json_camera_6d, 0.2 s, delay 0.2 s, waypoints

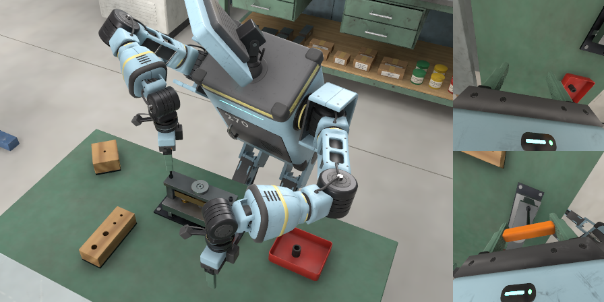R -173 16 1407, -1 72 69, -9 -69 72, 83. L -16 302 1177, 0 72 69, 45 -61 65, 78. Base. Camera 1212, 0 -73 -69
{"right": {"position": [-0.173, 0.016, 1.407], "rotation": [-0.996, 0.059, -0.071, -0.092, -0.691, 0.717], "gripper": 0.083}, "left": {"position": [-0.016, 0.302, 1.177], "rotation": [-0.891, -0.314, 0.328, 0.454, -0.613, 0.646], "gripper": 0.078}, "base": [0.000, 0.000, 0.000]}

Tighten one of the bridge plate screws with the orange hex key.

{"right": {"position": [-0.173, 0.012, 1.402], "rotation": [-0.983, -0.135, 0.125, 0.184, -0.683, 0.707], "gripper": 0.073}, "left": {"position": [-0.016, 0.301, 1.178], "rotation": [-0.898, -0.305, 0.318, 0.441, -0.620, 0.649], "gripper": 0.078}, "base": [0.000, 0.000, 0.000]}
